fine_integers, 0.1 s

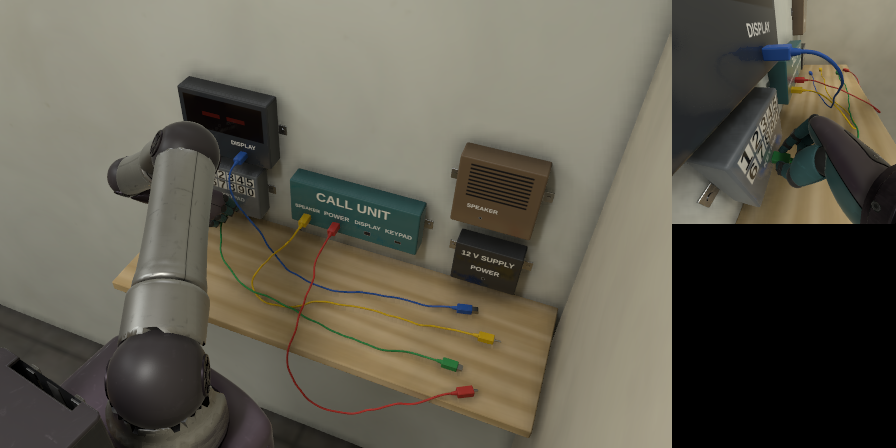R 579 362 72, 66 3 -75, 9 -100 4, 2, tips 11 36 123, 15 61 126, 7 45 63, -10 43 56, -22 42 51. Base. Camera -195 -396 990, 63 39 -67, 53 -85 1
57881,36191,7154,29312,1500,10982,221,1128,3596,12338,1534,6094,12590,674,4540,6289,-983,4313,5632,-2190,4152,5096,0,0,0

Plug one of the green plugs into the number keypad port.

58572,36401,7128,29324,1516,11045,0,1868,6375,11178,2151,2945,11079,671,4545,6284,-1002,4269,5708,-2160,4154,5085,2,4,0
